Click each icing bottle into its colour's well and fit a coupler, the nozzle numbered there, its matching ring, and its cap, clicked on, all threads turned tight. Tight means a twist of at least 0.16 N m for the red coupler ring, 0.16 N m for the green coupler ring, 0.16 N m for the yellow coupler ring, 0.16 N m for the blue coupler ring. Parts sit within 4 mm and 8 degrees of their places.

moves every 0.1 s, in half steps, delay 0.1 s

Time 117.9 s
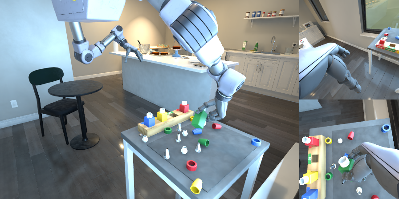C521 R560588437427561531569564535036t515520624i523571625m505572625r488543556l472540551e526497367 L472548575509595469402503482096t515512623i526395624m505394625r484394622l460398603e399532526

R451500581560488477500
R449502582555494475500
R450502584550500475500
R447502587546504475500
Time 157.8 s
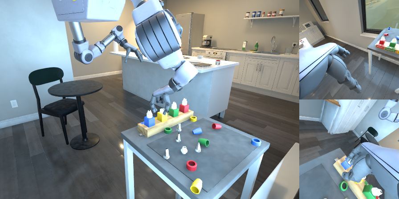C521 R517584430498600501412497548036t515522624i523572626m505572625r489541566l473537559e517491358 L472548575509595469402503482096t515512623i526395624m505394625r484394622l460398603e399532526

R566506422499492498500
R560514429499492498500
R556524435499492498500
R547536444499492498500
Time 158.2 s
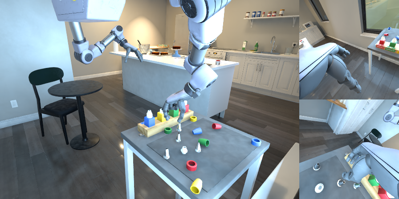C521 R530586414499600501409499542036t515522624i523572626m505572625r489541566l473537559e533477360 L472548575509595469402504482096t515512623i526395624m505394625r484394622l460398603e399532526

R540552452499492498500
R531568462499494498500
R520568476497496499500
R508556488
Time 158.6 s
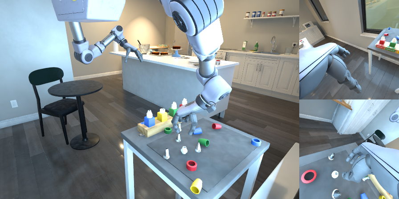C521 R538598405500600501407499538036t515522624i523572626m505572625r489541566l473537559e522493362 L472548575509595469402503482096t515512623i526395624m505394625r484394622l460398603e399532526

R503536497
hold
hold
hold
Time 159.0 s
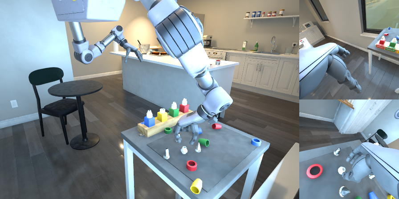C521 R539604404500600500407500537036t515522624i523572626m505572625r489541566l473537559e518499364 L472548575509595469402503482096t515512623i526395624m505394625r484394622l460398603e399532526

hold
R500520500
R501540497
R498548501
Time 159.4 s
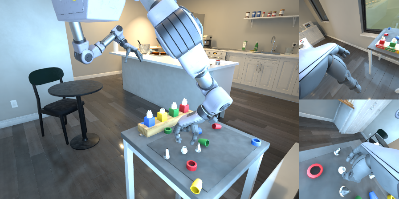C521 R539607404500600500407500537036t515522624i523572626m505572625r489541566l473537559e516504366 L472548575509595469402504482096t515512623i526395624m505394625r484394622l460398603e399532526

R498542501
R500526500
R500510500
hold
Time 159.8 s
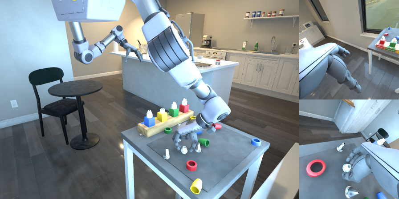C521 R539614404500600500407500537036t515522624i523572626m505572625r489541566l473537559e513510371 L472548575509595469402503482096t515512623i526395624m505394625r484394622l460398603e399532526

hold
Rt500502500i500498500m500499500
Rt500505500i499494500m500495500
Rt500505500
Rt500505500i499494500m500495500
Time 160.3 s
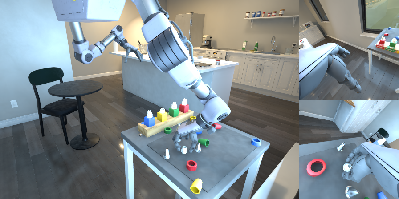C521 R539614404500600500407500537029t515524624i522568626m505570625r489541566l473537559e513510371 L472548575509595469402503482096t515512623i526395624m505394625r484394622l460398603e399532526

Rt500505500i499494500m500495500
Rt500504500i499494500m500495500
Rt500504500i499494500m500495500
Rt500504500i499494500m500495500
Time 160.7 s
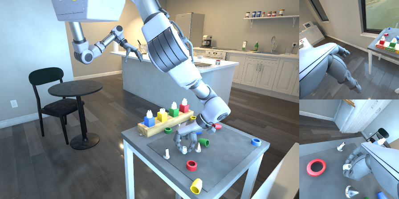C521 R539614404500600500407500537017t515530625i522561626m505563625r489541566l473537559e513510371 L472548575509595469402503482096t515512623i526395624m505394625r484394622l460398603e399532526

Rt499500500i499493500m500495500
Rt500504499i500497499m500498499
Rt501511497i500496498m500497498r500500498l500500498
Rt502517495i500495497m500495497r500500497
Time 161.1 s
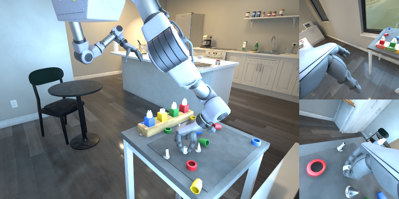C521 R539614404500600500407500537015t515529625i521557626m505561626r489541566l473537559e513510371 L472548575509595469402503482096t515512623i526395624m505394625r484394622l460398603e399532526

R500498500m500494497l500500497
R499482503t502515495i499492497m500491496r500500497
R498464505t502514496r500500497l500500498
R493454523l500500498
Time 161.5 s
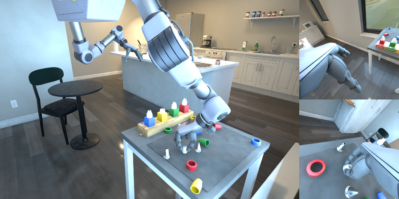C521 R539612404500600500407500537013t515533624i521558626m505563626r489541562l473537556e515506368 L472548575509595469402503482096t515512623i526395624m505394625r484394622l460398603e399532526

R486452546r500500497l500500498
R475454572
R468454591r500501497l500501498
R464458601503500501500
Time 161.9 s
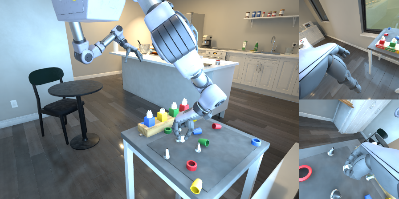C521 R535602415500600499407500537013t515532624i521558626m505563626r488541559l473537554e514504366 L472548575509595469402504482096t515512623i526395624m505394625r484394622l460398603e399532526

R465458603
R467460602r500501498l500501498
R464458606
R465460603
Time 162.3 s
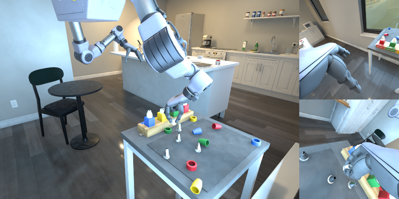C521 R528593437500600500407500537013t515532624i521558626m505563626r488542556l473539552e506515374 L472548575509595469402503482096t515512623i526395624m505394625r484394622l460398603e399532526

R465460603
R469468593m500490496r500501500l500501499
R473476576
R483494549
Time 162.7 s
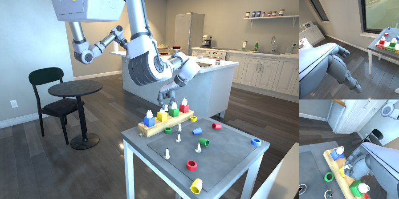C521 R521585458500600501407500537013t515532624i521558626m505562626r488543555l472540551e494529392 L472548575509595470402503482096t515512623i526395624m505394625r484394622l460398603e399532526

R492510526
R497512508
hold
hold
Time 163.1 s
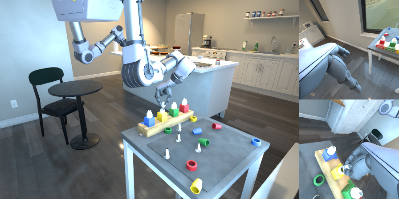C521 R519586463500600501407500537013t515532624i521558626m505562626r488543556l472540550e491531397 L472548575509595469402503482096t515512623i526395624m505394625r484394622l460398603e399532526

R500500500
R500502500
R499510498506500504500
R498518495511500510500
R499520494
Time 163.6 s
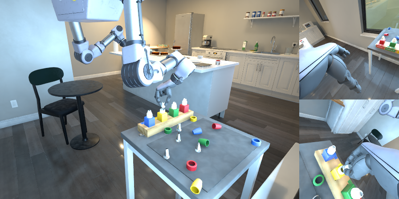C521 R519587463498600503407497537013t515532624i521558626m505562626r488543556l472540550e493530395 L472548575509595469402503482096t515512623i526395624m505394625r484394622l460398603e399532526

R499518498503500503500
R497514503
R500512500
R502508499
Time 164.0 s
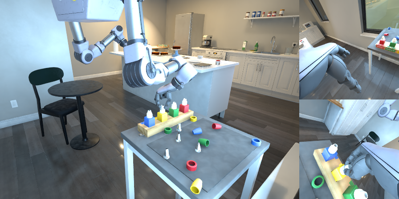C521 R518591462495600506407493537013t515532624i521558626m505562626r488543556l472540550e493530395 L472548575509595469402503482096t515512623i526395624m505394625r484394622l460398603e399532526

R500506500
hold
R500502500
hold
hold
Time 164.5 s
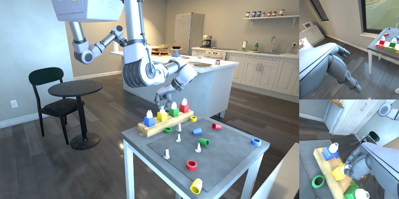C521 R519592462495600506407493537015t515531624i521559626m505563626r488543556l472540550e492531395 L472548575509595469402503482096t515512623i526395624m505394625r484394622l460398603e399532526

Rt501507499i500496499m500495498
Rt499500500i500499500m500499500
Rt500499500i500501500m500501500
Rm500501500
Rt500499500i500501500m500502500
Rt500499500i500502500m500502500
Rt500494500i501506500m500505500
Rt500490500i501513499m500507499r500498504l500499504
Rt500485499i501514499m500509499r500499505l501497505
Rt500491500i501509500r500499505l501498506
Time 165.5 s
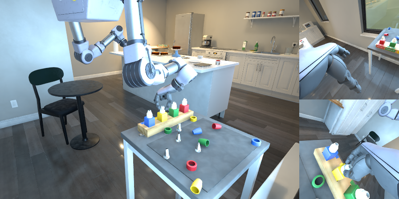C521 R519592462495600506407493537030t515524624i522568625m505569625r488542558l472539552e492531396 L472548575509595469402503482096t515512623i526395624m505394625r484394622l460398603e399532526

Rt500498500m500503500r500499506l500499505
Rl500500504
Rr500499504
Rr500499502
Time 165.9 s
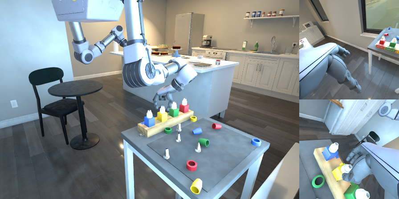C521 R519592462495600506407493537040t515519624i523574625m505574625r489541564l473537559e492531396 L472548575509595469402503482096t515512623i526395624m505394625r484394622l460398603e399532526

R500492500
R501478497
R501472488
R499476474
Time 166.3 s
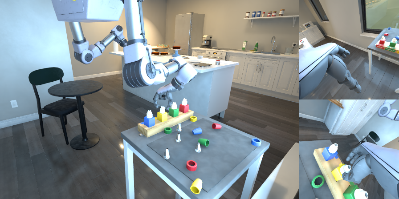C521 R519589462495600506407494537040t515519624i523574625m505574625r489540566l473537559e494529393 L472548575509595469402503482096t515512623i526395624m505394625r484394622l460398603e399532526

R500488452500498500500
R501504425499494498500
R502514407497492499500
R501520401497492499500
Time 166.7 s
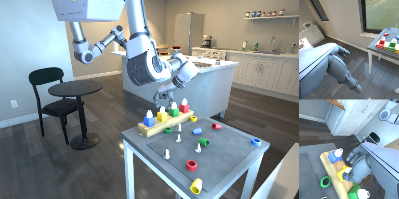C521 R519588450496600505406495534040t515519624i523574625m505574625r489540566l473537559e500520377 L472548575509595469402504482096t515512623i526395624m505394625r484394622l460398603e399532526

R501522399497492499500
R499524395497492497500
R501526394497490497500
R501524399498490496500
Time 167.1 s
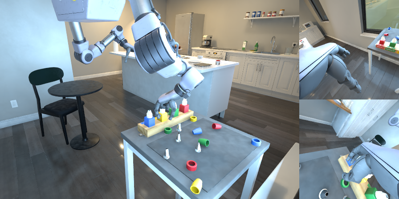C521 R519593428497600503404497529040t515519624i523574625m505574625r489540566l473537559e507505363 L472548575509595469402504482096t515512623i526395624m505394625r484394622l460398603e399532526

R501524399498492496500
R501524399497492497500
R500526408497492499500
R501526425497494499500
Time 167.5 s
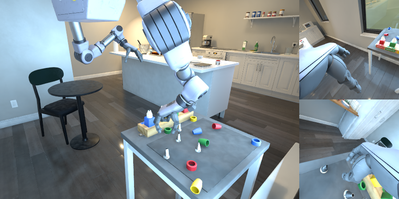C521 R519598406499600501403499523040t515519624i523574625m505574625r489540566l473537559e511493357 L472548575509595469402504482096t515512623i526395624m505394625r484394622l460398603e399532526

R500528447
R499528474499498498500
R499522492
hold
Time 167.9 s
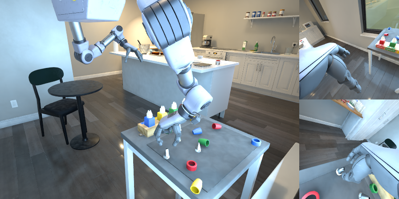C521 R519604397500600501402500520040t515519624i523574625m505574625r489540566l473537559e508495357 L472548575509595469402503482096t515512623i526395624m505394625r484394622l460398603e399532526

R500502500
hold
hold
R501514502
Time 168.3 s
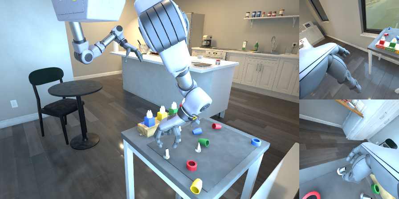C521 R519604397500600500402500520040t515519624i523574625m505574625r489540566l473537559e508495357 L472548575509595469402503482096t515512623i526395624m505394625r484394622l460398603e399532526

R500530500
R500544500
R502548499501500502500
R501544502
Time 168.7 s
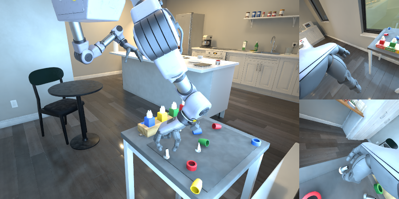C521 R519611397500600501402500520040t515519624i523574625m505574625r489540566l473537559e503504362 L472548575509595469402503482096t515512623i526395624m505394625r484394622l460398603e399532526

R498534501
R497520499
hold
hold
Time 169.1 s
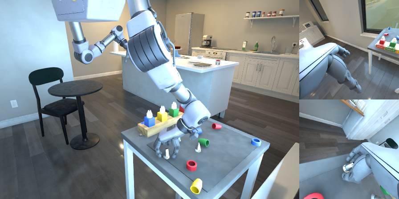C521 R519617397499600501402499520039t515520624i523574625m505574625r489540566l473537559e500509365 L472548575509595469402503482096t515512623i526395624m505394625r484394622l460398603e399532526

R500500500
Rt500501500i500498500m500498500
Rt500504500i499495500m500495500
Ri499495500
Rt500504500i499494500m500495500
Rt500504500i499494500m500495500
